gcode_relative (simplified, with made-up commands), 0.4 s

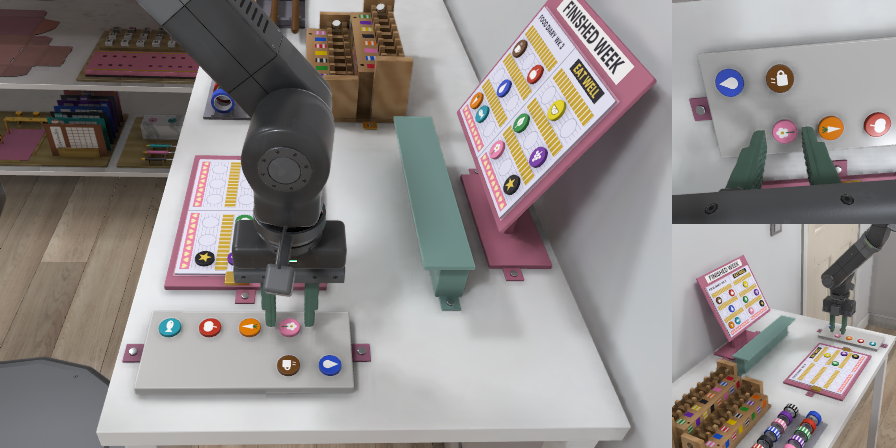R 537 -186 39, 0 0 -100, -99 14 0, 32. Camera 482 -629 564, 17 73 -66, 98 -18 5

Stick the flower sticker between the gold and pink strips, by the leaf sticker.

G91 G1 X-0.4 Y0.1 Z-12.4 A0.1 B0.0 C-0.5 S31.5
